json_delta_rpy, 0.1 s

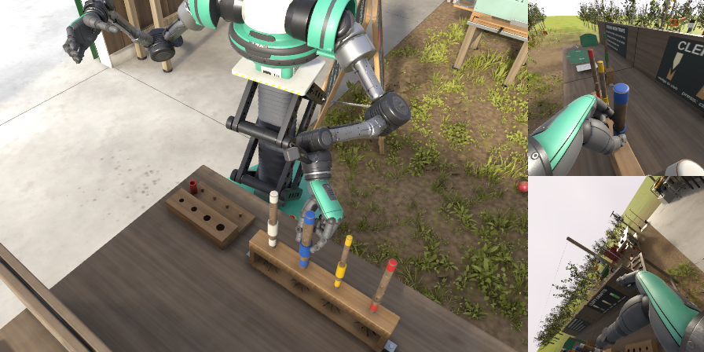R 490 -270 424, 35 94 4, 93 -34 -10, 96, tips 15 -12 123, 21 106 124, 4 106 125, -13 107 122, -28 104 102. L 640 406 192, 56 -16 -81, -30 -95 -1, 11, tips 15 -29 125, 15 -67 126, 6 -43 69, -10 -41 62, -21 -39 56. Base. Camera 1144 567 953, -61 -32 -73, -47 88 0

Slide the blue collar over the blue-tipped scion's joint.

{"left": {"position": {"x": -0.9, "y": 0.0, "z": -0.2}, "thumb": {"thumb_x": 0.0, "thumb_y": 1.5, "thumb_z": 0.0}, "index": {"index_x": 0.0, "index_y": -1.5, "index_z": 0.0}}}
